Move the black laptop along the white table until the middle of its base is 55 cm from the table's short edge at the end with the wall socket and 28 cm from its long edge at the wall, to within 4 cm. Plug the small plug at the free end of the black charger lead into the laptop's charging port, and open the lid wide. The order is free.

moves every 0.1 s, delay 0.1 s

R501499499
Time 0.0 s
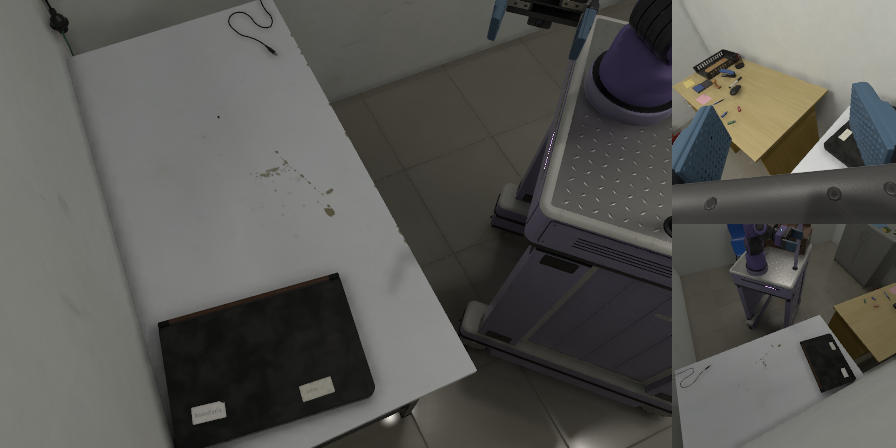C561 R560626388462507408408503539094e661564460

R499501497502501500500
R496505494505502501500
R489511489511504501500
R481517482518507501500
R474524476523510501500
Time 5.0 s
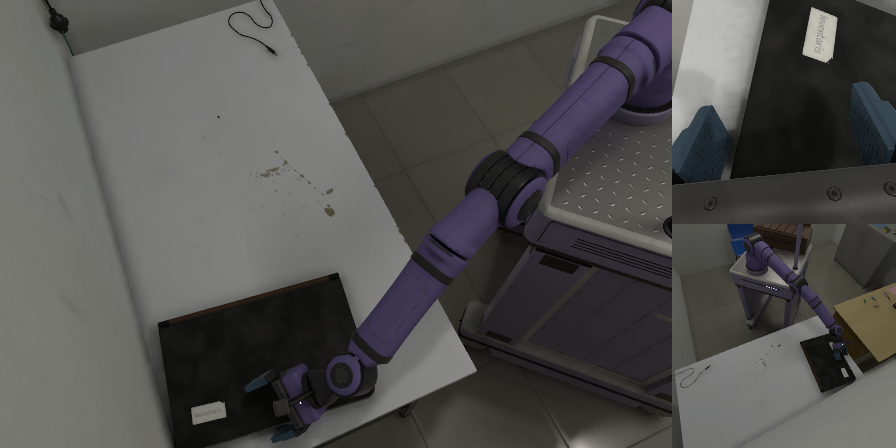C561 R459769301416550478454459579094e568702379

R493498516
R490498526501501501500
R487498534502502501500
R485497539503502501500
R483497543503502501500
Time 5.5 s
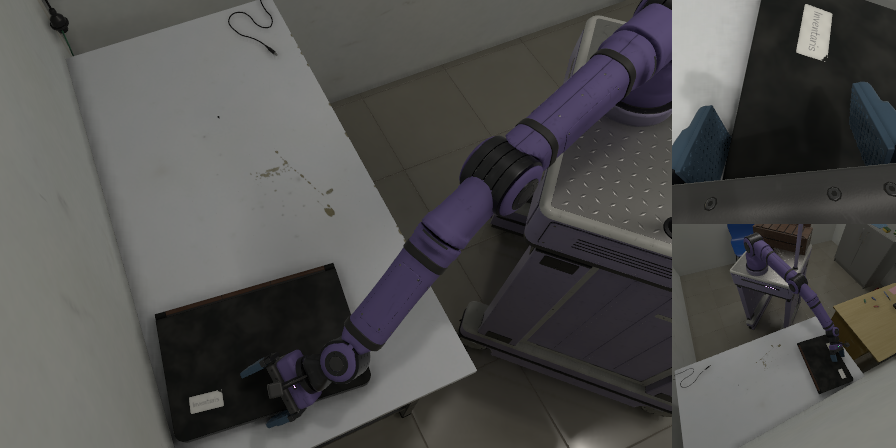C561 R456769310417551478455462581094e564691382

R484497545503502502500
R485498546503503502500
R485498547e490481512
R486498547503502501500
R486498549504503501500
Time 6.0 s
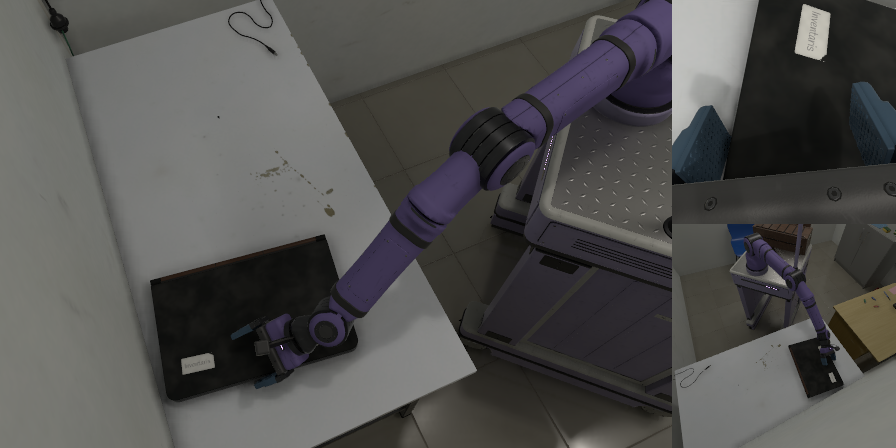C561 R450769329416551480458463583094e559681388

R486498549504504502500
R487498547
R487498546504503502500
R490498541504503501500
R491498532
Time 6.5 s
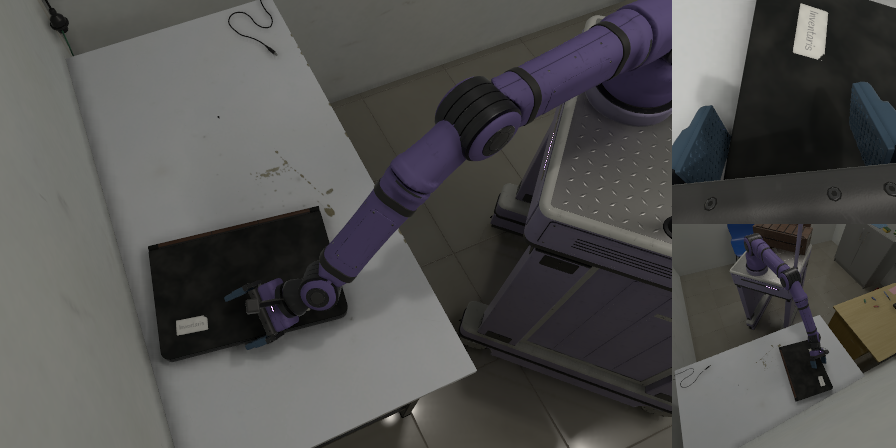C561 R445769347415550483461463584094e553675397

R495498523
hold
hold
hold
hold
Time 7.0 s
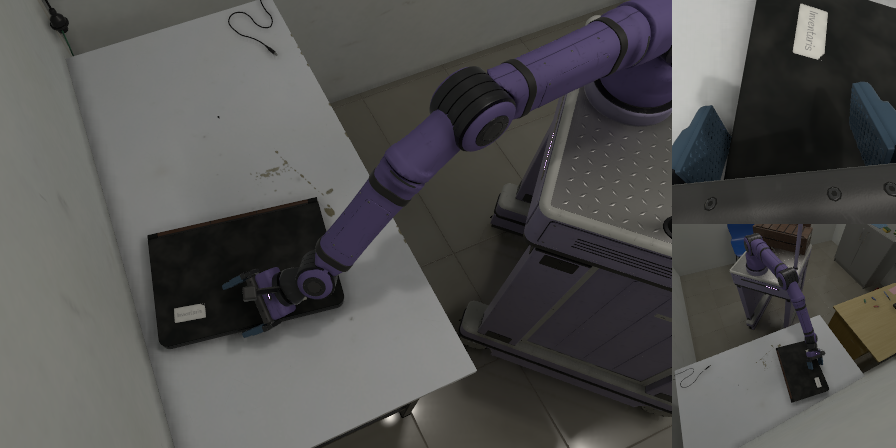C561 R444769351415550484462462584094e552674399

R498499509
hold
R498499509
R497499513503500501500
R495499518503499501500
R493499526503498501500
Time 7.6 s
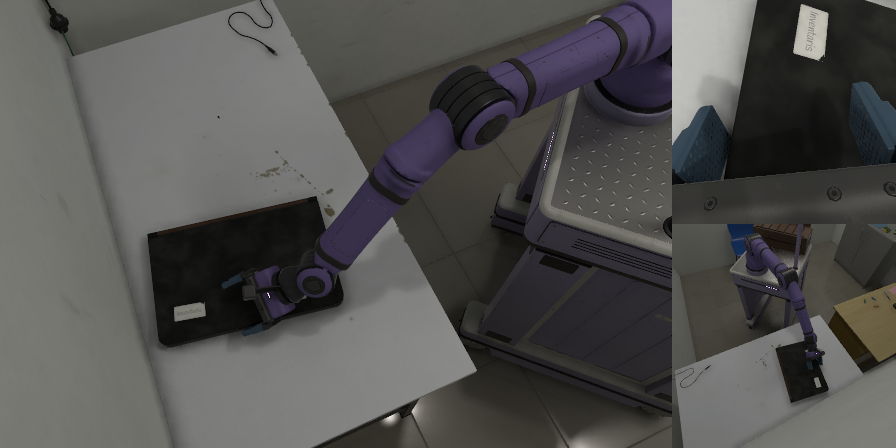C561 R444769352415551483460462584094e551673401

R491498534503497502500e490494520
R489498541503497502500
R489498544504497501500
R492499545503496501500
R495499548503495501500
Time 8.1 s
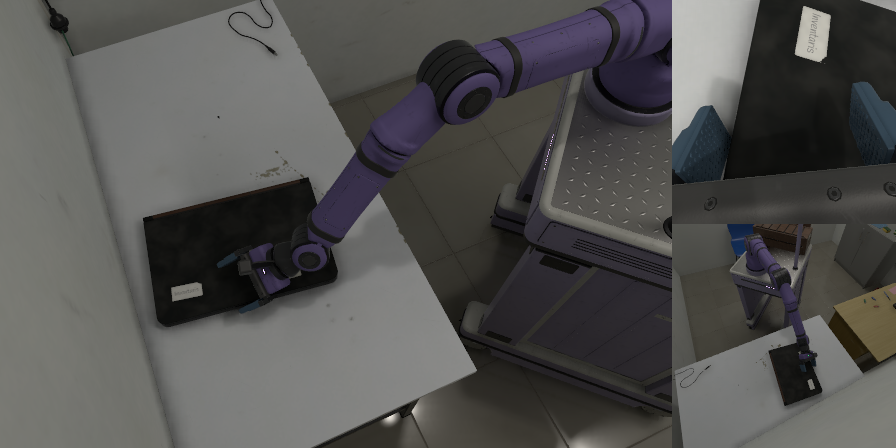C561 R441769367417550478456462581094e545669415

R496499548504494502500
R496498548504493502500
R498498548503492502500e490494548
R498498549503491502500
R497498547503491502500
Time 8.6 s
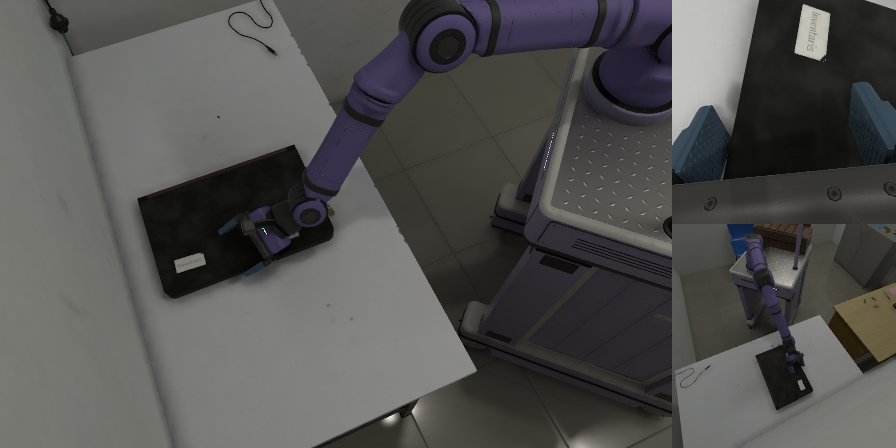C561 R441768386420550467446462575094e539666440

R495499547503492502500
R494499545503493502500
R495499542503493502500
R495499543503493502500
R494498538504493502500e502508540
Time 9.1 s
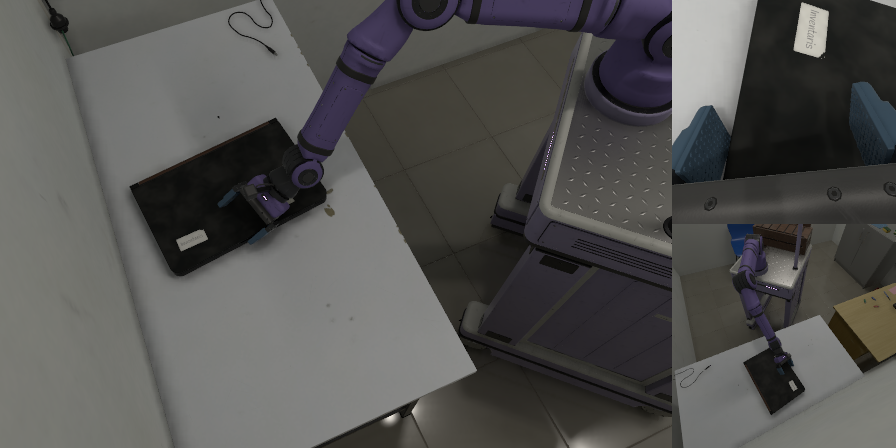C561 R440769404425549457437463568094e538670466

R494498533504494502500e503506530
R497498525504496502500e503502520
R501498513e501497507
R505498502
R507498497
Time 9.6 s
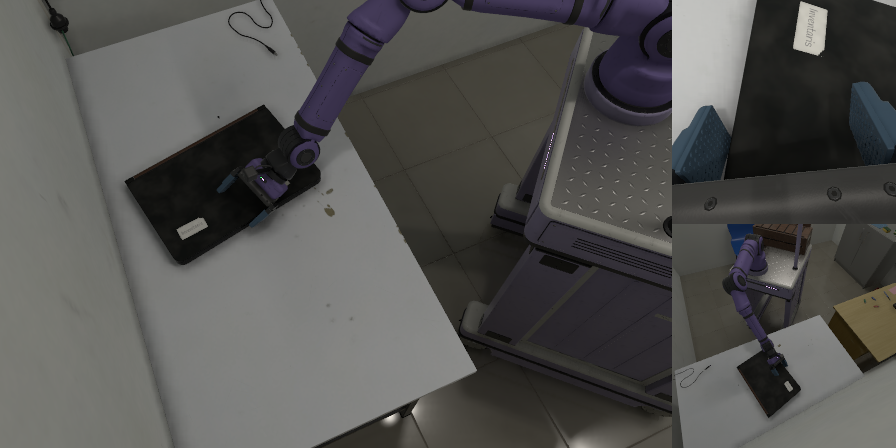C561 R440768410426549454434461564094e539672474

R507498495
R504498495
hold
R501499498
R501499500
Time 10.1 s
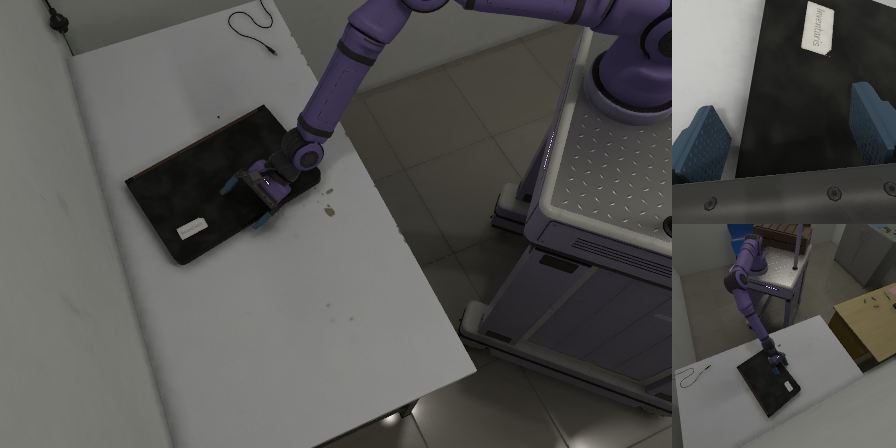C561 R441768409426550454433459563094e538670472

hold
R501499501
R502498500
hold
hold
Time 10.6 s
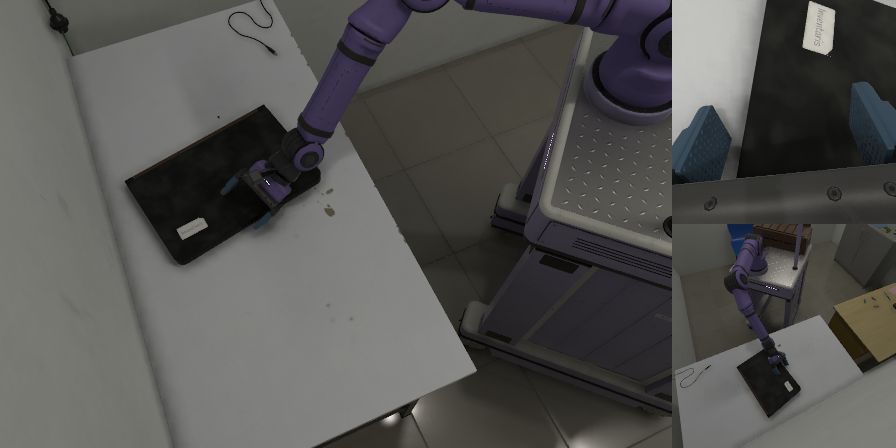C561 R441768409427550454433459563094e539669472

R501498500
hold
hold
R501496500
R501491500
R500484503502500499500
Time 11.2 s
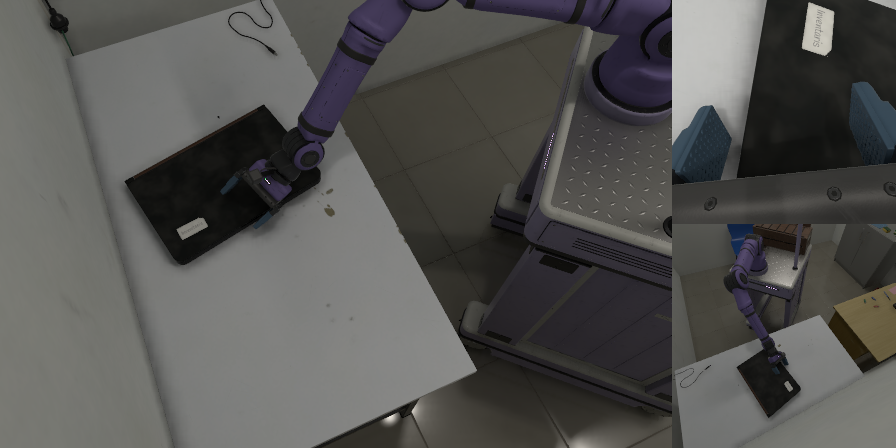C561 R442767409426550454433459563094e539668472

R499478508503500498492
R498475516507500497500
R496473525512500497486
R495475530518497497500
R495481534524493498495
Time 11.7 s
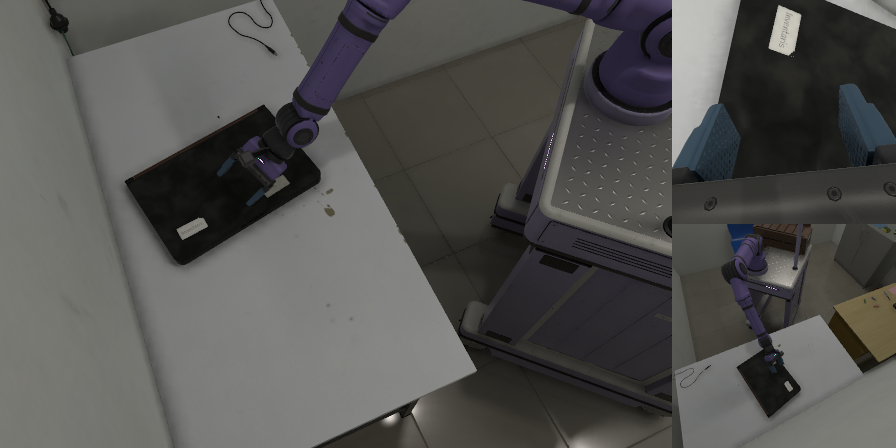C561 R440754420430561463430452553078e541651470

R496485533529487502500
R497489530532481505495
R497491526534476506500
R497492524535474506496
R498493522534473505500
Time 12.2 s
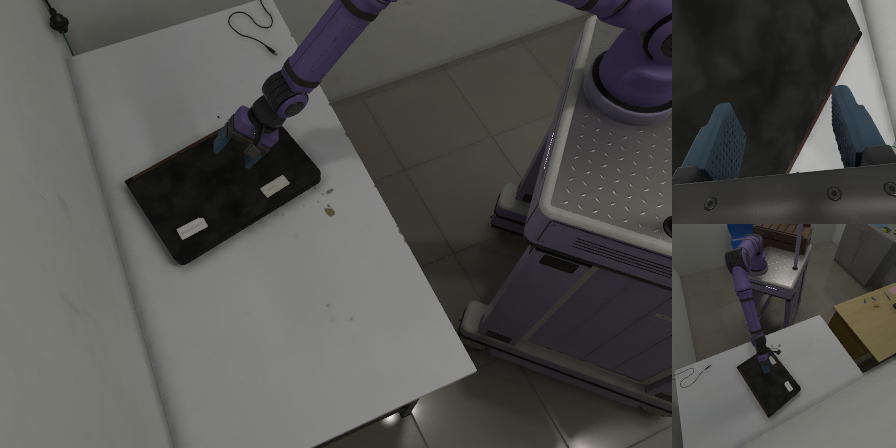C561 R438749435435573480428432489064e544641463

R499494521534472505496
R499494521534471505500
R499494519533471503496
R499495522532471502500e501501516
R499495522532471502495e501501519
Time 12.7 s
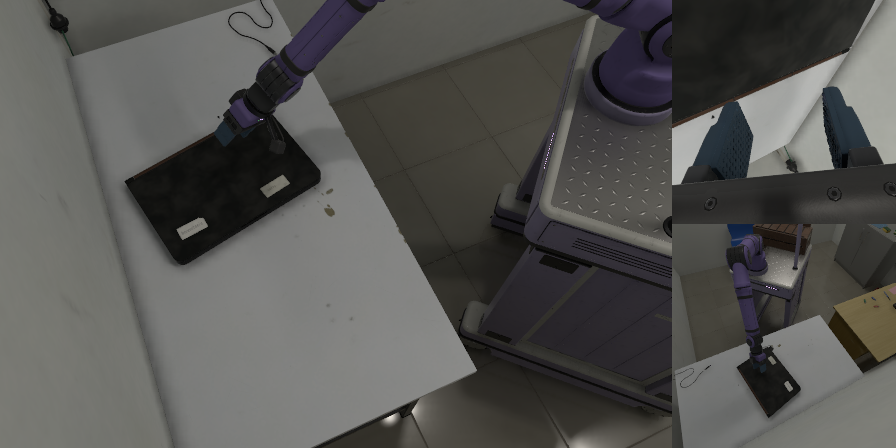C561 R437746447437577493459459418056e545639464

R500495521532470501500e501502518
R500495519531470500496e501502516
R500496521532470500500e501502515
R500496520531470499496e501502512
R500496521531470498500e501502510
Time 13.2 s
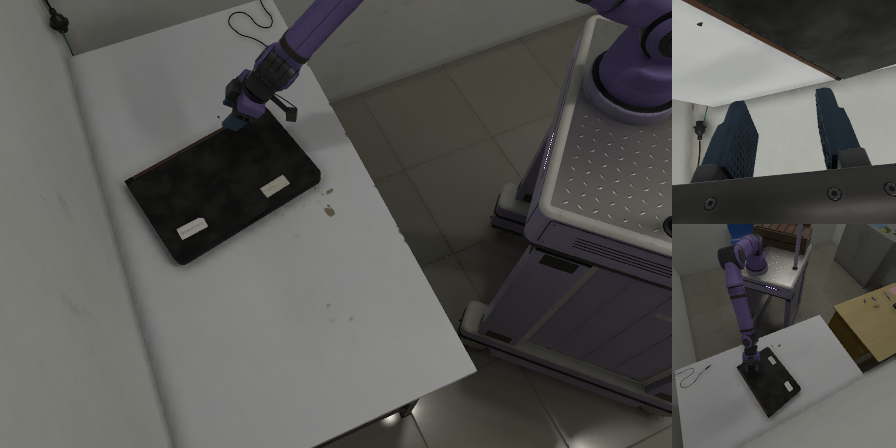C561 R436745458438578504514517403044e546640472

R500497521531470498496e501502509
R500498520531469497500e501502508
R500497519530469496495
R501497520530469495500
R501498521529468495497
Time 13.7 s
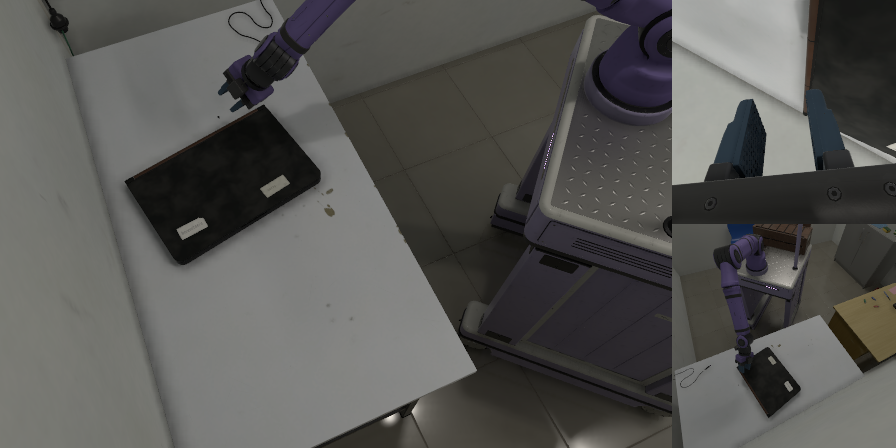C561 R436744470438577514563560451035e546640477

R501499521529468494500
R501499521530467493500
R501499521529467493500
R502500524529467492500
R503501527526469492500
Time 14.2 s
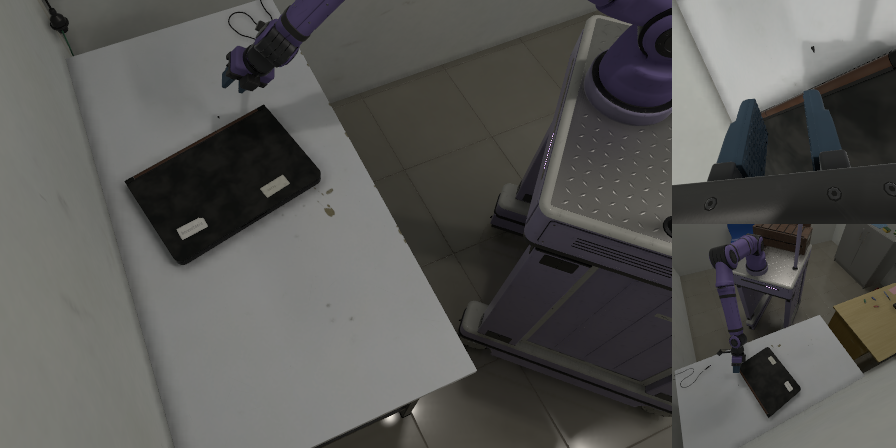C561 R436744482438577518577555531032e547641483

R503503532523472492500
R504505539517479491500e506514537
R506508543510485490500
R508511549505491490500
R509514549500495489500
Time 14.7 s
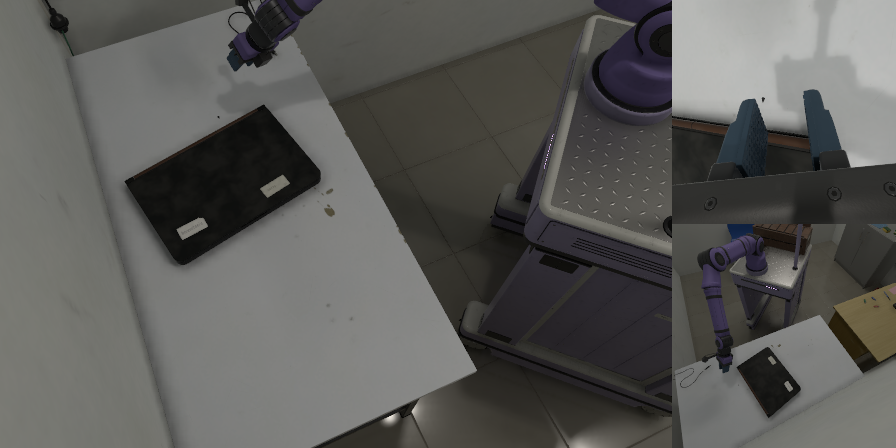C561 R439748504446582518566528570032e551649502

R511515548498498487500
R512517548498500486500
R512519545499501485500
R514521546499501484500
R513519540500501486500
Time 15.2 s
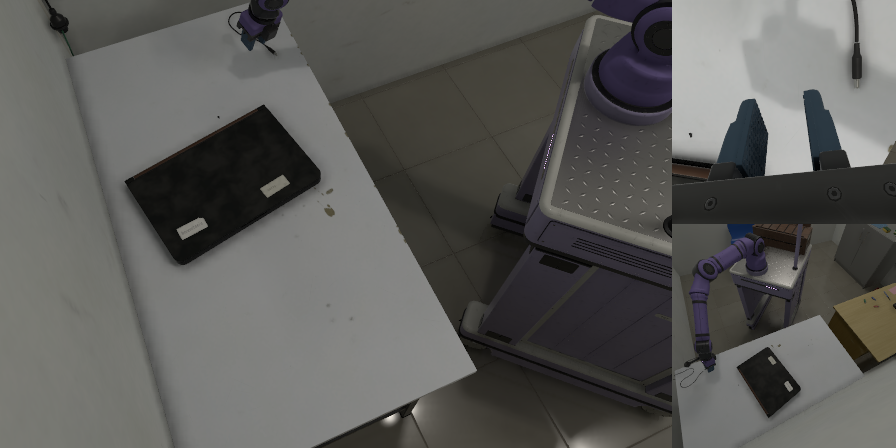C561 R445759531471594515571511569032e554669517

R511516533500501488500
R508512523501501491500
R506508515501501494500
R504503507501500497500
hold
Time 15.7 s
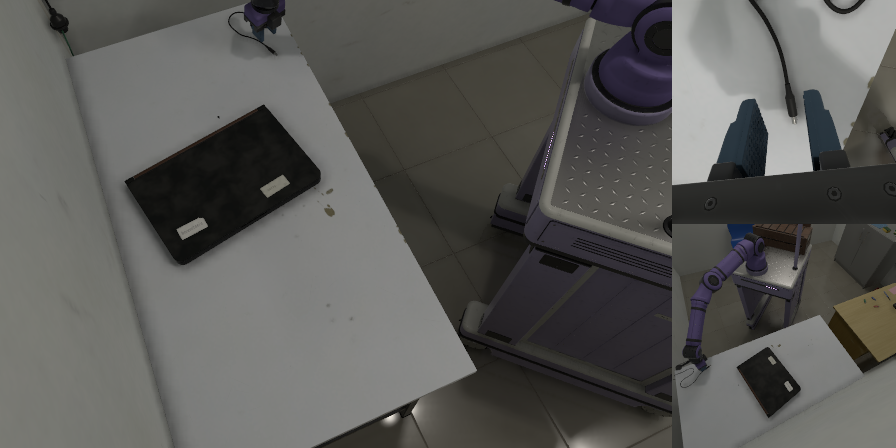C561 R449765543485598515573501568032e553683514

hold
R501499499
hold
R501500500
R501503499
R502509498
R503515497
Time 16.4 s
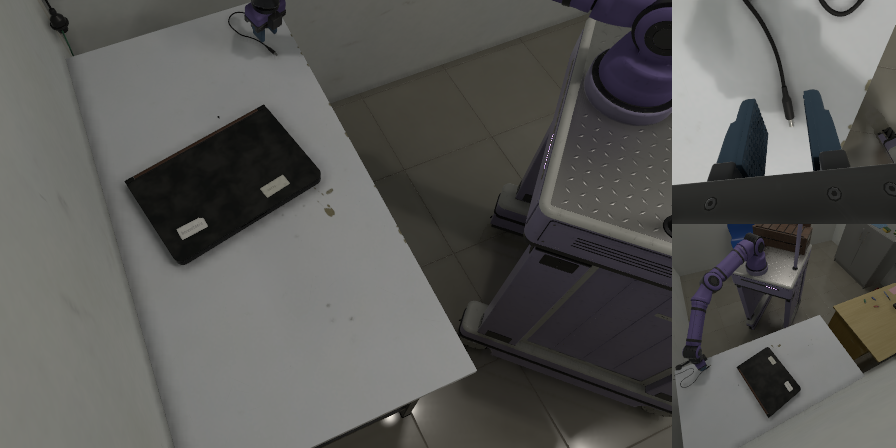C561 R449767543485598515573500568032e552684514

R503519497
R502519497
R502517498
R501512499
R501507500
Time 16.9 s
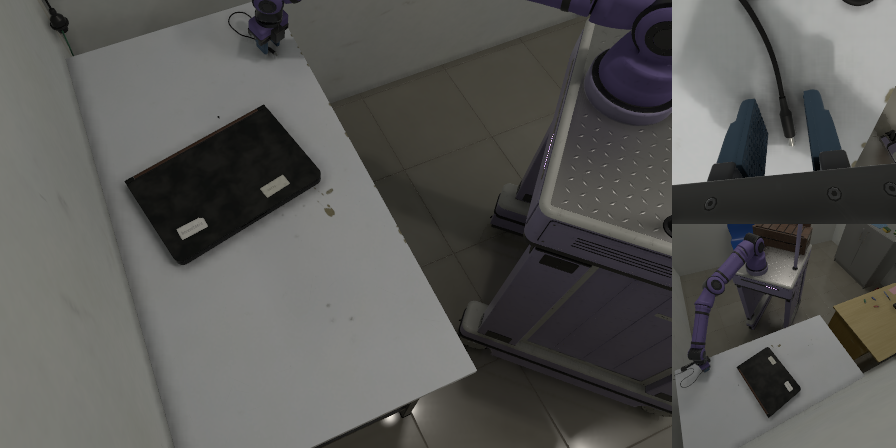C561 R450777542485598515573500568032e552691512

R501504500
R501502500500500500500
hold
hold
R501501500
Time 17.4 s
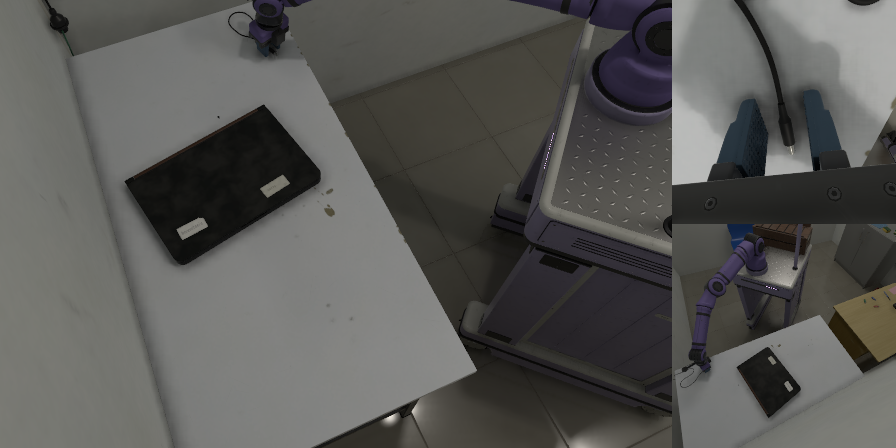C561 R450778542486598515573500568032e552692512

R501500500500500500469
R501499500
hold
R500499499
hold
R501497499
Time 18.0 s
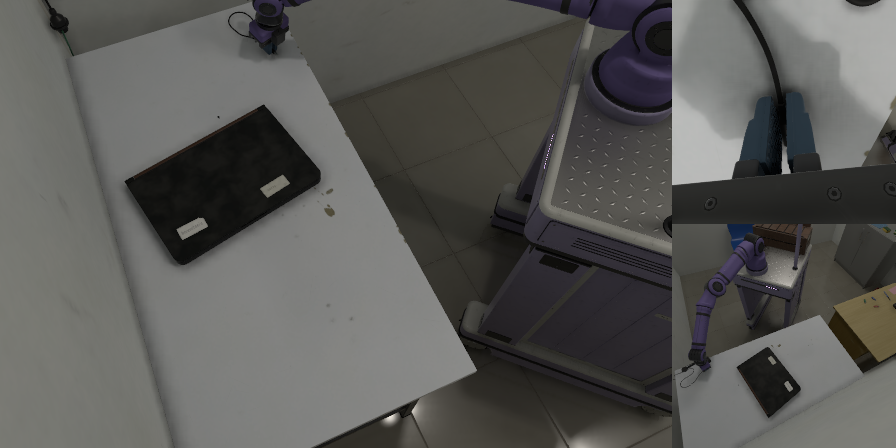C561 R450778542486598515573500568009e552692512

R501494499
R501490499501501500500
R502487497500503500500e502491504
R503486492500508500500e502487504
R504486488500513500500
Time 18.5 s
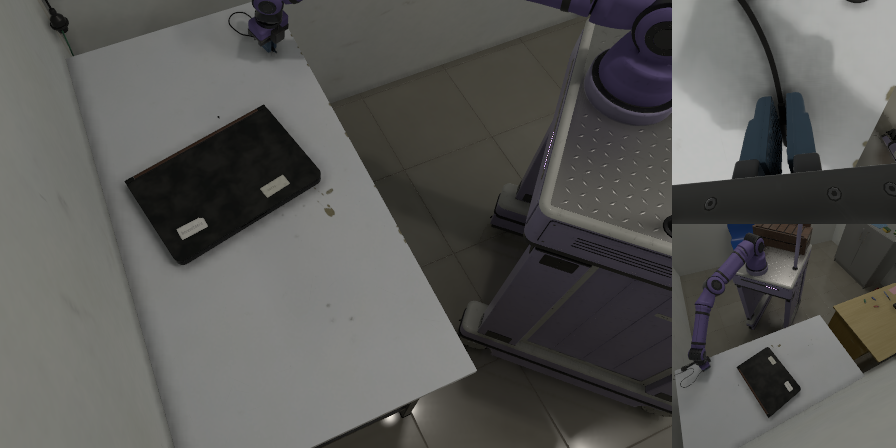C561 R450774541486598516576500566009e552687514

R506489482500518500500
R508492480500523500500
R508494477500525500500
R508495477500525499500
R508496476500526499500
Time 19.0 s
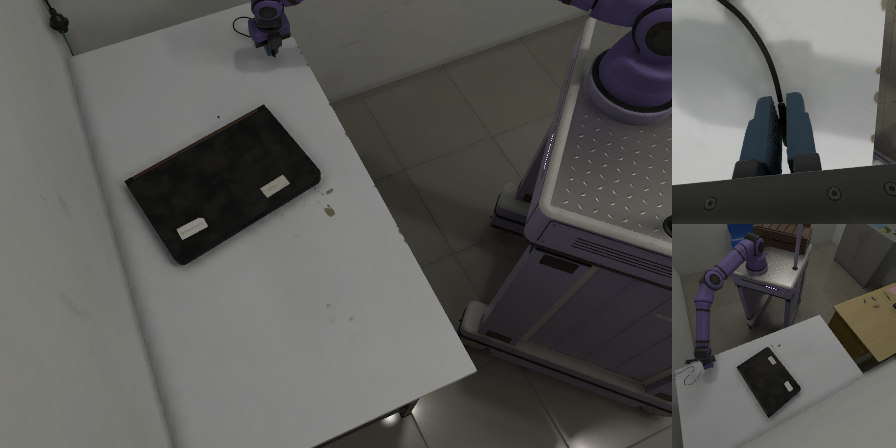C561 R454770530493598519595501531009e550676510

R509496476501526500500
R509497476501526500500
R509496475500526500500
R509498476500526500500e496496490
R508498475500526500500
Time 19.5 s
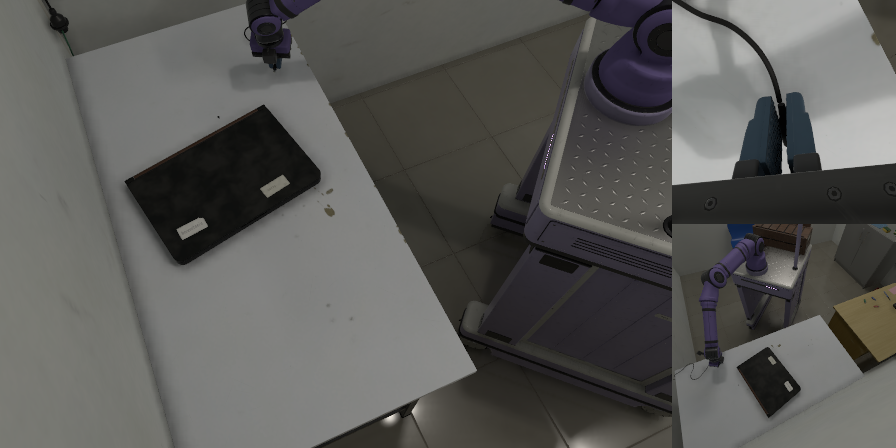C561 R458769517503598521598500482009e547671504

R509499475500526500500
R509498476500526500500
R508499475500526499500
R508500477500525499500
R507500479500522500500
